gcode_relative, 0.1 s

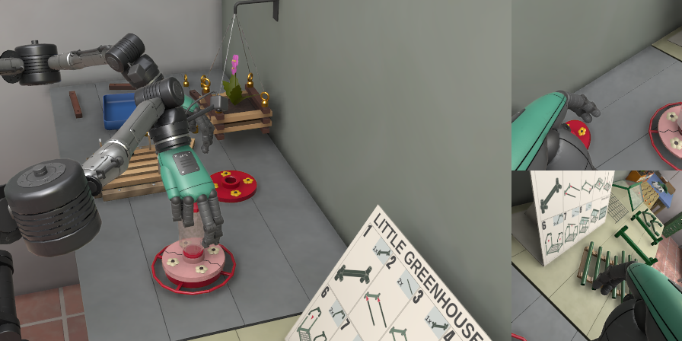R 475 -261 210, -1 2 -100, 17 -98 -2, 72, tips 15 4 125, 24 91 125, 6 90 125, -10 41 66, -21 39 59. L 528 29 191, -7 -25 -97, -98 18 3, 78, tips 15 0 124, 24 -93 125, 6 -93 125, -10 -40 66, -21 -39 60. Base. Camera 233 -1127 881, 31 79 -53, 93 -36 2

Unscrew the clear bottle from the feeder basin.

T1 G91 G1 X2.0 Y9.7 Z4.3 A0.1 B0.1 C-10.9 S71.6
T2 G91 G1 X-0.5 Y-8.9 Z-7.6 A-1.9 B0.3 C-1.2 S78.5
